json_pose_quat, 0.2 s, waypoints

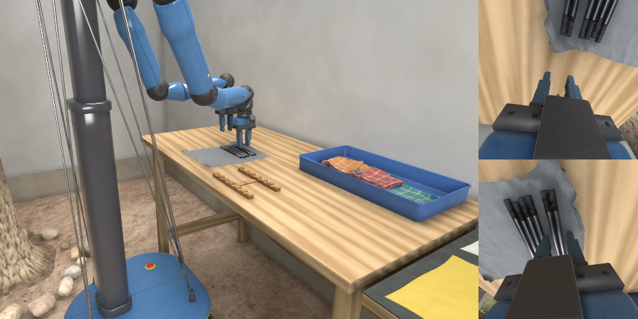R 514 22 33, 0 0 -100, 100 -1 0, 33. L 514 175 71, 0 1 -100, -100 1 0, 31. Base. Camera -339 -1231 478, 52 79 -32, 84 -55 1
{"right": {"position": [0.514, 0.022, 0.033], "rotation": [0.000, -0.711, -0.703, 0.003], "gripper": 0.033}, "left": {"position": [0.514, 0.175, 0.071], "rotation": [0.003, -0.704, 0.710, 0.002], "gripper": 0.031}, "base": [0.000, 0.000, 0.000]}

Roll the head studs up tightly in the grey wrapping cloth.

{"right": {"position": [0.514, 0.022, 0.024], "rotation": [0.001, -0.711, -0.703, 0.004]}, "left": {"rotation": [-0.004, -0.705, 0.709, 0.007]}}
